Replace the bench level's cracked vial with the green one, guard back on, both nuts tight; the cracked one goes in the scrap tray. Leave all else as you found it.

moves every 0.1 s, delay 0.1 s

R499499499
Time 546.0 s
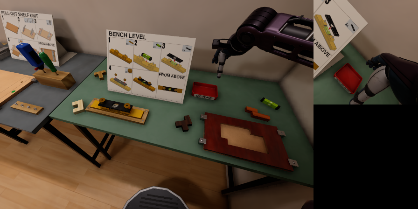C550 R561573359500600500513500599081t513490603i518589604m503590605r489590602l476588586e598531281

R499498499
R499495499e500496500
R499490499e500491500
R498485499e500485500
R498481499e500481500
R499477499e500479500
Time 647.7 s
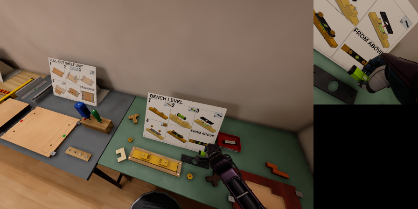C550 R566668307500600500536500593013t513527604i520552605m506552605r491535547l482535543e580617222

B484567512
B485563511
R501500500 B485560510
B486556509
B488550508
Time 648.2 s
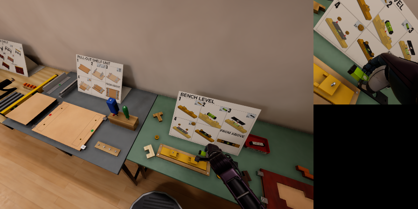C550 R567668306500600500536500593013t513527604i520553605m505552605r491536547l482535543e581616222

B490542507
B491534506
B493526505
B496517503
hold
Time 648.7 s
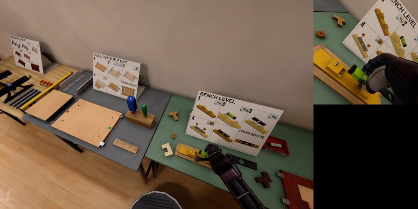C550 R567668307501600500536500593013t513527604i520553605m505552605r491536547l482535543e585616222

hold
hold
hold
hold
Rt501519493
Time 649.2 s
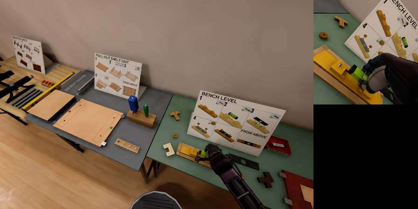C550 R566668307500600500536500593013t513527604i520553605m505552605r491536547l482535543e583616222

hold
hold
hold
R501514508484500497500
R502525514470500495500
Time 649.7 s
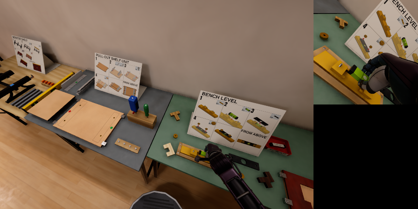C550 R566668307500600500536500593013t513527604i520553605m505552605r491536547l482535543e584616222

R501521514474500496500
R500511507
R499506501
R499504498
R497502500
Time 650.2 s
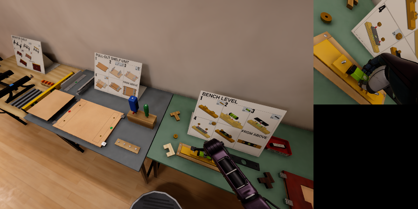C550 R567676309505596471537525589013t513527604i520553605m505552605r491536547l482535543e580619237

R496502501500500501500
R497502501502500505500
R500503500504500510500
R501503500504500509500
R501503500503500505500
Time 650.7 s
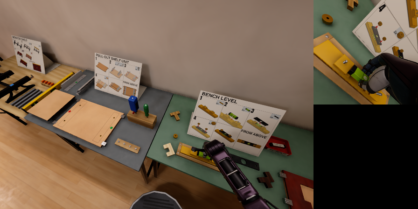C550 R567678310499596474536525590013t512527604i520552605m505552605r491536547l482535543e580619237

R500502502501500502500
R500501503501500500500
R500502501505500498500
R499503498511500496500
R498504497515500494500
